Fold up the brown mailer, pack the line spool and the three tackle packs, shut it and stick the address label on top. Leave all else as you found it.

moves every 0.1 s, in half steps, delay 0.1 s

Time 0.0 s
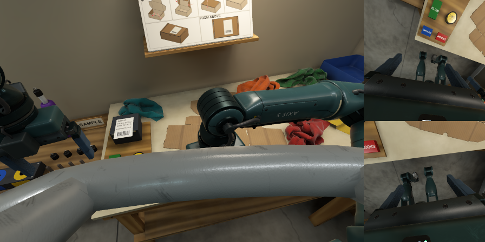C544 R513596301499600501595500530110e587552312 L432572299499600499595501530110e390530238

hold
B500499500
B501495499
B502489497
B504484495
B505479494
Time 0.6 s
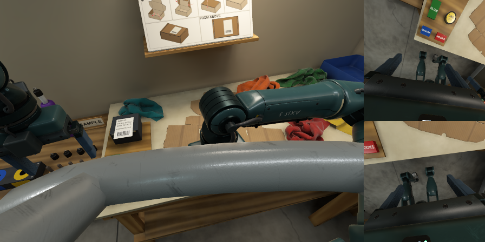C544 R516596303499600501596500530110e591552313 L435573300500600499596501529110e393530241

B506475494
B506471493
B507467491
B508465490
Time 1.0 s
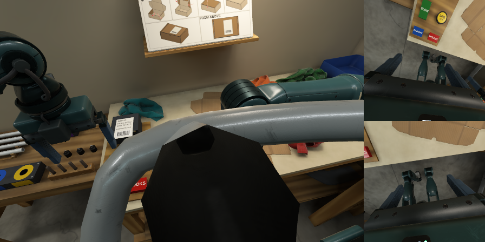C544 R528596308499600501596500528110e604552317 L446573308500600499596501527110e404530249

B508463490
B508463490
B508462490
B509462490
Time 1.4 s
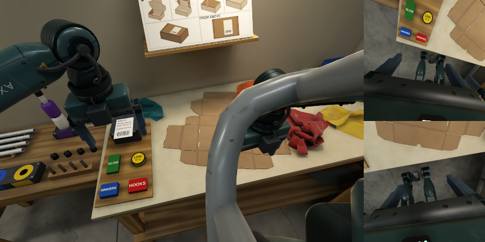C544 R545596315499600501597500525110e621552322 L463572317499600499597501525110e419530260

B508463491
B508466491
B507468491
B506472492
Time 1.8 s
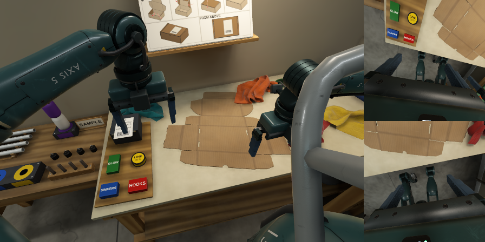C544 R561596322499600501598501522110e637552327 L479572326499600499598501522110e434530270

B505476494
B505480495
B504485496
B502490497
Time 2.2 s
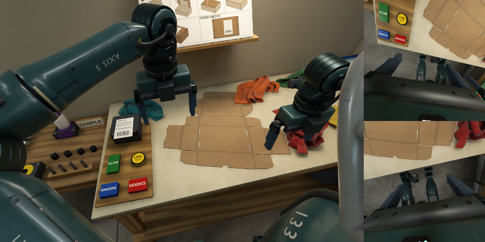C544 R572596326499600501598501520110e647552329 L490572332499600499598501520110e443530276

hold
hold
hold
hold
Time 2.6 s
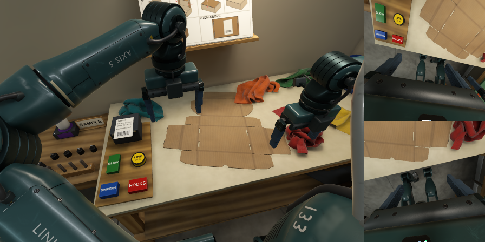C544 R573596327499600501598501520110e648552329 L492572332499600499598501520110e444530277

hold
R481498458478520517460 L546504492498486471460
R457494415457540532460 L592506485495470443460
R450484398446552535460 L609496481492462431460e474532489
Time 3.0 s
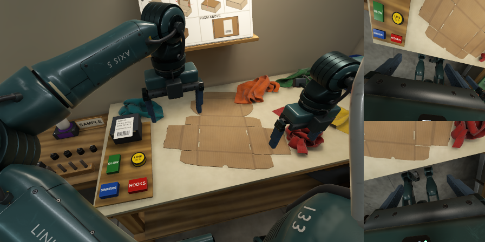C544 R571596321491599491599510510101e650554329 L498573332513599499596488526101e441533276

R452472404443552532465 L603480481488460433465e474528485
R454460411438554529500 L595466484482458432500e474528485
R455450420436554524500 L588456486475458432500e477528486
R456440432434552518500 L577446491470458436500
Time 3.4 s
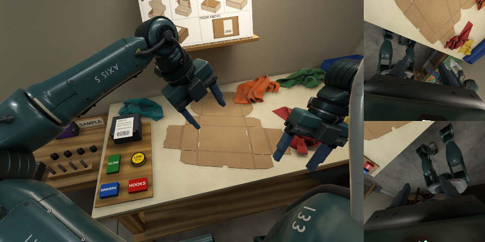C544 R561590302461584462590526466065e656559326 L519569328557582500569452555065e437538274

R460434443434550516500e526512482 L565438495465458440500
R461430455431550513500e530512481 L553434503461458441500
R468438470438542508500e521512485 L540438507462462445500
R481464485464524505500e512510492 L521460506477478465500
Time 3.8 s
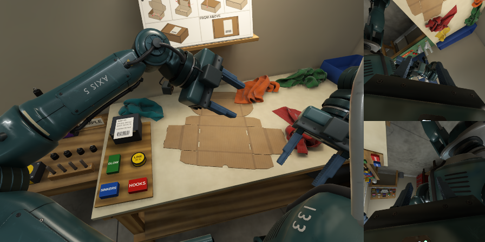C544 R553576291437556446569508428062e661561323 L532556328585552506525449582062e433543271

R493488496486508502500e505502496 L507484502492492486500
hold
hold
hold
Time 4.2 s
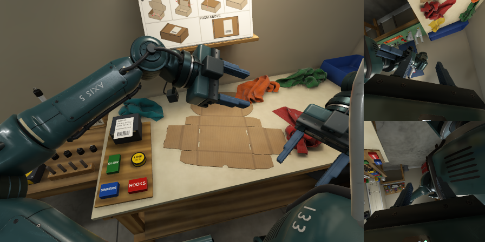C544 R551573290433549445564500423062e662561322 L534552328590543509514453587062e433544271

hold
R485468513473518502500 L503474511483486480500
R471436528445538504500 L503446524467472460500
R467424541429546507500 L497436532458466450500
R470426551427544508500 L490438536455466449500
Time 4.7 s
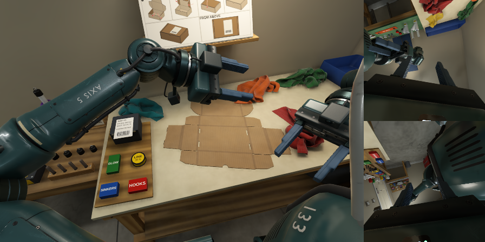C544 R547565293423534447550481415062e664563321 L534545332595528515495466594062e431546269

R475430562426542506500 L481442541455468449500
R480434571426542506500 L474448544456468451500
R486440579426540506500 L464454546454470451500
R493446586427538508500 L461460550451470450500
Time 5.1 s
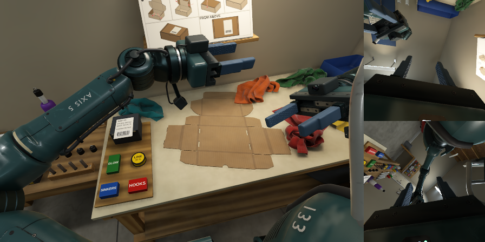C544 R542550307407505463526438426062e666565318 L530534340594501534466505594062e429550267

R499456592425536508500 L454468554451472450500
R502464597423536509500 L450476555451472450500
R507474598426534510500 L446486556451472450500
R512482601426534510500 L442496557449472451500
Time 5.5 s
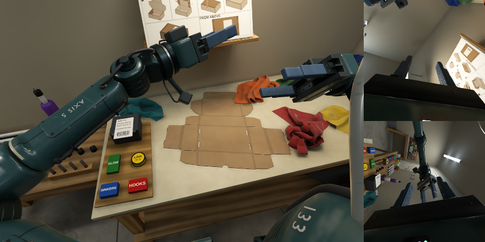C544 R542541326401486490516408464062e668566316 L520528352582484555458550576062e428553265

R518492601422534511500 L438506558449474449500
R521502598422532513500 L440512556449474451500
R523516596422530513500 L438526557449474451500
R524526593424530513500 L439534554449474451500e499512504
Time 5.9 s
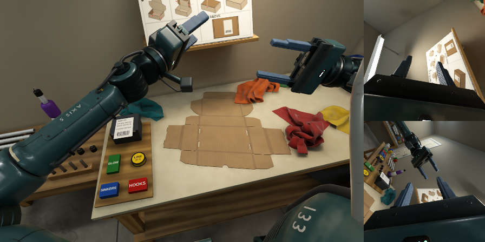C544 R546540347404482523522404515062e670565315 L507529364562483576472586542062e427554264

R527534588424530513500 L440546552449472449500
R527546582422530513500 L441556547447472449500
R528556573423532515500e497506505 L446564543448472451500
R527564563425532514500e496510507 L451572540446472452500
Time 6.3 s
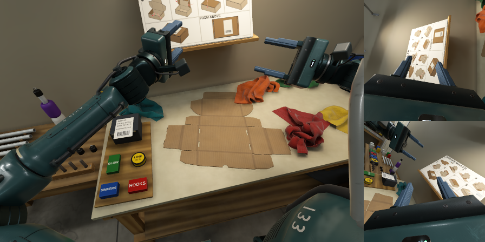C544 R552548365414494550538427557062e669564315 L494540374541495591503600504062e427557266

R526574553424532513500e492504509 L456582534444470452500
R524580543424532511500e491500511 L460588527444468454500
R522588531422532511500 L466598519444466454500e508496520
R522594518423534509500 L474602512442466455500
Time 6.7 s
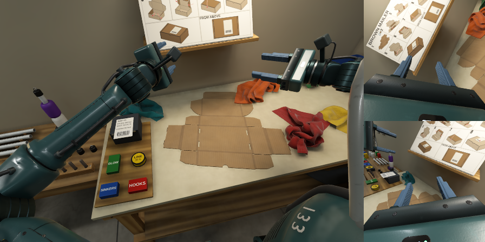C544 R557564376427519566559470575062e667565317 L485557380522522595539587470062e429557270

R520598504424534504500 L484606501441466457500
R518598490425536502500 L491608492440464460500
R517598474425538500500 L499610482436462463500
R519598459425538495500 L508610470435462465500e522496539
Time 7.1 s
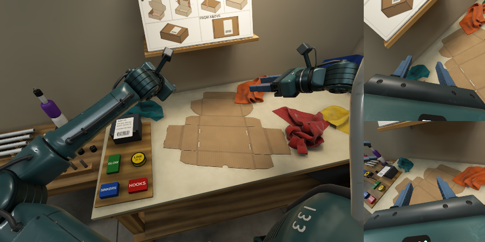C544 R561585376442553562578512561062e663566321 L482580380510556582572552455062e432557276

R519594446426538491500 L516604457434462470500e525494541
R521590433426540485500 L524600447431460473500e528498544
R524580422430538477500 L533592436428460478500e530502545
R528568412433536472500 L539582428430462484500e532504545
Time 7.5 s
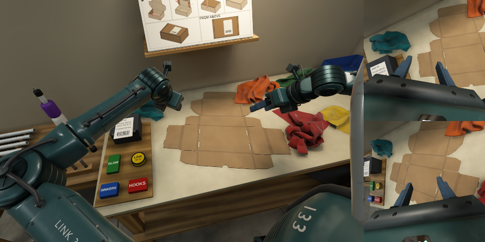C544 R565604364463585538592529525062e658565326 L486601370507587549592513463062e437557285

R531552409441534470500 L539566423432466489500e534504544
R531536417451530469500 L536548426439472493500e533504540
R524520441465520475500 L527530446457480496500
R513510467481512485500 L516516470475490499500
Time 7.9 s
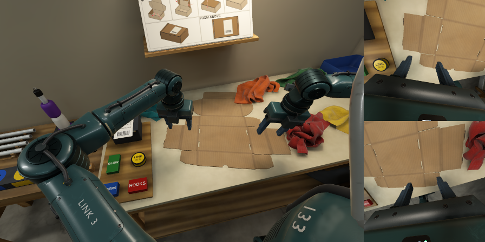C544 R572614346488599507599512493062e652564330 L494614355507600506599494485062e443558293

R506504486492504494500 L505506488489496499500
hold
hold
R498500501500500500500
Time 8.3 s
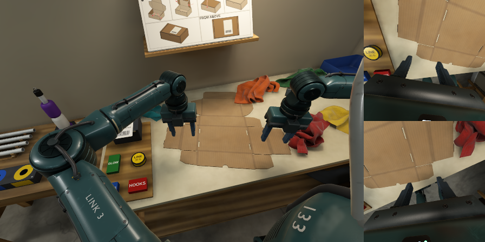C544 R573615343493600501599507489062e651564330 L495615352507600499599493488062e444558294

hold
R500506500 L500506500
R502536499e504510499 L501538498
R502570499e504522499 L501574496
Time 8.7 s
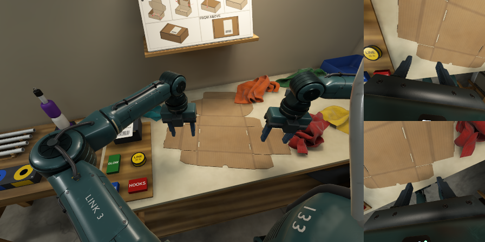C544 R573618343493600502599507489062e651565330 L495618352507600499599493488062e444559294

R504590499 L501594496e500538506
R504588499e502542499 L501594496e502534508
R503580497e502540499 L503584495
R501574498 L503580495
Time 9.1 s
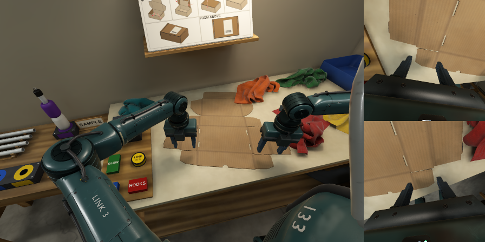C544 R574636343493600501599507489062e651573330 L495637351507600499599493488062e444567295

R501552502 L500558500
R500536500 L500538500
R500518500 L500518500
hold
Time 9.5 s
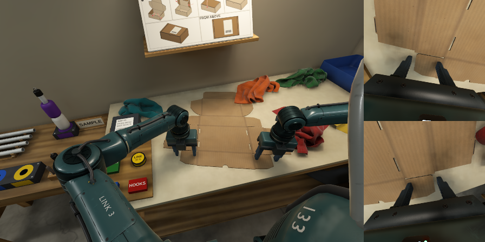C544 R574643343493600502599507489062e650576331 L495645351507600500599493488062e444571295

hold
R494504500 L506504498
R485500500 L514502498
R480500502 L520502496
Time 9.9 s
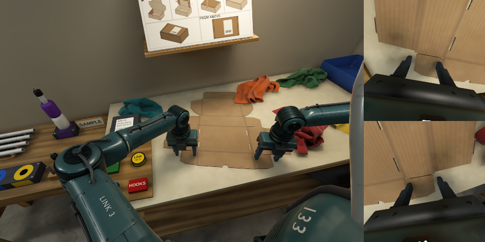C544 R573644343494600501599506489062e649576331 L496645350506600500599494488062e445571296

R482500501 L520500496
hold
hold
hold
R490492501499500498500 L510494499499500504500
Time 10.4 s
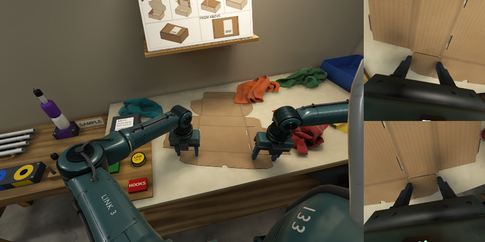C544 R571644343494600501599506489063e648576332 L497645350506600500599494488063e445571296

R485486498500500492500 L505488494500500508500
R462482486499496490500 L484484474501496510500
R446484479500488492500 L466486450500490508500
R466490498499476498500 L486492441499478502500e472484471
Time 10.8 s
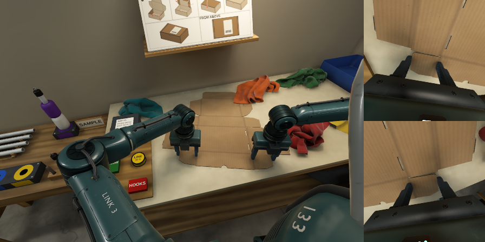C544 R568641342502600500600498490063e639575336 L494643347498600500600502490063e443569294

R504496526501466502500 L522498443499468498500
R532498545499462504500 L556500450499464496500
R537500547499464504500 L564502456499464496500
R522498531499476504500 L548500473499476496500
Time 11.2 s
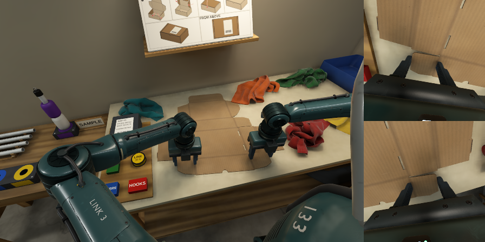C544 R571641347504600500599496513063e642574335 L498643336496600500599504513064e442568293

hold
L512498498
hold
hold
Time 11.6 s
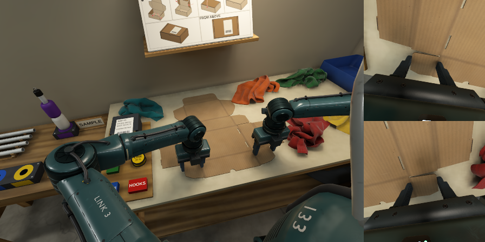C544 R573641350504600501598496520063e644574334 L501643334496600499598504520063e443568294

R487490498503500495500 L513490500499500504500
R484482496504500486500 L515482502498502513500
R482478497506498484500 L520478502497502518500
R484484496502498487500 L518482503498500513500
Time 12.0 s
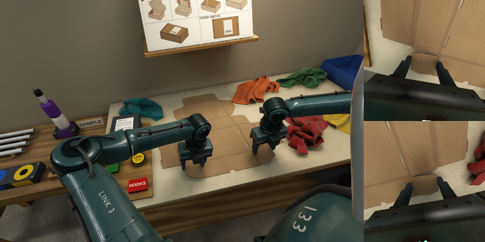C544 R572638350513599503597486519063e638572337 L502640334486599498597514519064e447565298

R502492499499500504500 L498492499501500496500
R522504504495500525500e561504475 L478506496505500475500
R526522505494500535500e581518463 L474522495507500467500
R513532502494500535500e569526465 L485532498507500467500
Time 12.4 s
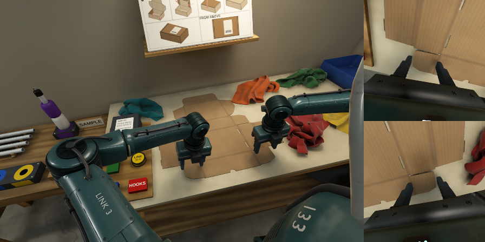C544 R575639350502600501598498520062e646573333 L499641333497600500598503520062e441567292

R498524501494500529500e546524473 L501524502505500469500
R489506499495500525500e530516481 L509506503506500473500
R484486496495500526500e528506481 L516484504506500473500
R484478494494500527500e530504481 L517478501505500474500
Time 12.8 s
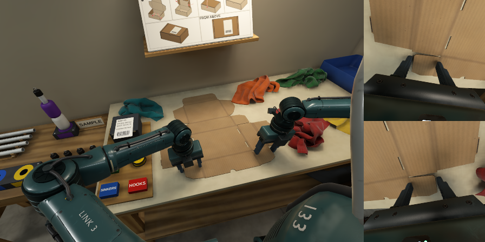C544 R573641350482598497596518520062e654576328 L501643333518598504596482519062e435571284

R480468498494500529500e528502481 L520468502506500471500
R474460495494498529500 L526460505506502471500
R464456492494498529500 L538456507506502473500
R459458489494500523500 L540458509504500478500
